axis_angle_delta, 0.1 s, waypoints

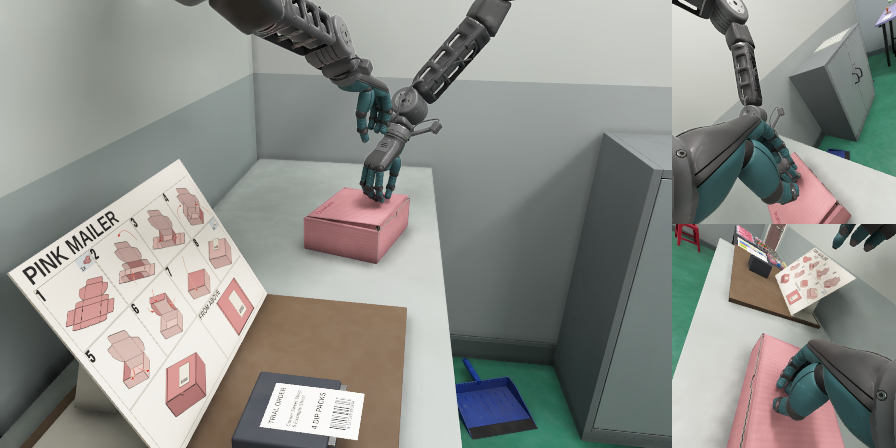R -5 -158 913, 0 -3 -100, 6 100 -3, 14, tips 15 32 124, 21 61 125, 4 61 126, -13 62 122. L -60 -33 1101, 0 -14 -99, -2 99 -14, 38, tips 15 -19 124, 21 -72 125, 4 -73 125, -12 -74 122. Base. Camera -695 817 1358, 60 -69 -40, -75 -66 1

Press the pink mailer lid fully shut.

right position: 0.0 -0.1 -2.2; rotation: -0.43 0.59 0.69 0.1; gripper: 1.3; thumb: 0.0 0.1 -0.1; index: 0.0 0.0 0.0; middle: 0.0 0.0 -0.1; ring: 0.0 0.0 0.0
left position: 0.1 0.0 0.1; rotation: 0.23 -0.55 0.80 0.3; gripper: 1.8; thumb: 0.1 -1.9 -0.4; index: 0.0 1.0 -0.2; middle: 0.0 0.6 -0.1; ring: 0.0 0.0 0.0
base: 0.0 0.1 0.0
